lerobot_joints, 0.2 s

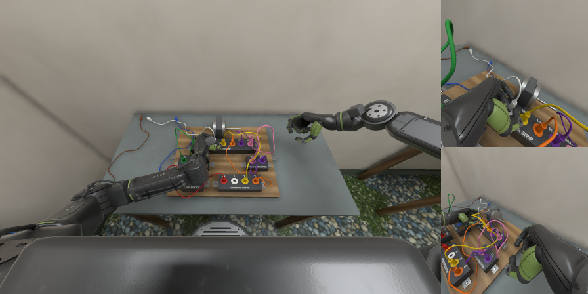R joints 79 79 -94 104 128 -42 -10, 429 -263 152, -25 54 -80, 91 40 -1, 12, tips 17 28 106, 17 66 108, 6 44 74, -10 41 66, -21 39 60. L joints 32 28 -73 115 -22 -76 144, 477 19 67, 57 -60 -56, -73 -69 0, 9, tips 18 -30 106, 18 -64 107, 6 -43 74, -10 -41 65, -21 -38 60. Torso joints 431. Base. Head 0 56. Camera 92 -2 588, 56 0 -83, 0 -100 0
{"right_j1.pos": 78.8, "right_j2.pos": 78.6, "right_j3.pos": -93.6, "right_j4.pos": 103.6, "right_j5.pos": 127.6, "right_j6.pos": -41.6, "right_j7.pos": -9.5, "right_grip.pos": 12, "right_thumb_x.pos": 17.5, "right_thumb_y.pos": 28.1, "right_thumb_z.pos": 106.5, "right_index_x.pos": 17.4, "right_index_y.pos": 65.7, "right_index_z.pos": 107.8, "right_middle_x.pos": 6.4, "right_middle_y.pos": 43.6, "right_middle_z.pos": 74.2, "right_ring_x.pos": -9.9, "right_ring_y.pos": 40.7, "right_ring_z.pos": 65.8, "right_little_x.pos": -21.0, "right_little_y.pos": 39.0, "right_little_z.pos": 59.5, "left_j1.pos": 31.9, "left_j2.pos": 28.3, "left_j3.pos": -72.6, "left_j4.pos": 114.7, "left_j5.pos": -21.8, "left_j6.pos": -75.8, "left_j7.pos": 143.9, "left_grip.pos": 9, "left_thumb_x.pos": 17.7, "left_thumb_y.pos": -30.0, "left_thumb_z.pos": 105.9, "left_index_x.pos": 17.8, "left_index_y.pos": -64.3, "left_index_z.pos": 107.5, "left_middle_x.pos": 6.4, "left_middle_y.pos": -43.2, "left_middle_z.pos": 73.8, "left_ring_x.pos": -9.9, "left_ring_y.pos": -40.7, "left_ring_z.pos": 65.2, "left_little_x.pos": -20.9, "left_little_y.pos": -38.4, "left_little_z.pos": 59.9, "t1.pos": 431.1, "forward.pos": 0.0, "left.pos": 0.0, "turn_left.pos": 0.0, "pan.pos": 0.1, "tilt.pos": 56.1}

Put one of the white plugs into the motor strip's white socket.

{"right_j1.pos": 78.8, "right_j2.pos": 78.6, "right_j3.pos": -93.6, "right_j4.pos": 103.6, "right_j5.pos": 127.6, "right_j6.pos": -41.6, "right_j7.pos": -9.5, "right_grip.pos": 12, "right_thumb_x.pos": 16.8, "right_thumb_y.pos": 27.5, "right_thumb_z.pos": 106.8, "right_index_x.pos": 16.9, "right_index_y.pos": 66.1, "right_index_z.pos": 108.3, "right_middle_x.pos": 6.3, "right_middle_y.pos": 43.6, "right_middle_z.pos": 74.3, "right_ring_x.pos": -9.9, "right_ring_y.pos": 40.7, "right_ring_z.pos": 65.9, "right_little_x.pos": -21.4, "right_little_y.pos": 38.9, "right_little_z.pos": 59.2, "left_j1.pos": 32.0, "left_j2.pos": 28.4, "left_j3.pos": -72.6, "left_j4.pos": 114.5, "left_j5.pos": -21.5, "left_j6.pos": -75.1, "left_j7.pos": 143.7, "left_grip.pos": 9, "left_thumb_x.pos": 17.6, "left_thumb_y.pos": -30.2, "left_thumb_z.pos": 105.6, "left_index_x.pos": 17.9, "left_index_y.pos": -64.1, "left_index_z.pos": 107.4, "left_middle_x.pos": 6.4, "left_middle_y.pos": -43.3, "left_middle_z.pos": 74.1, "left_ring_x.pos": -9.9, "left_ring_y.pos": -40.7, "left_ring_z.pos": 65.1, "left_little_x.pos": -21.4, "left_little_y.pos": -39.5, "left_little_z.pos": 62.8, "t1.pos": 431.0, "forward.pos": 0.2, "left.pos": 0.0, "turn_left.pos": 0.0, "pan.pos": 0.1, "tilt.pos": 55.9}
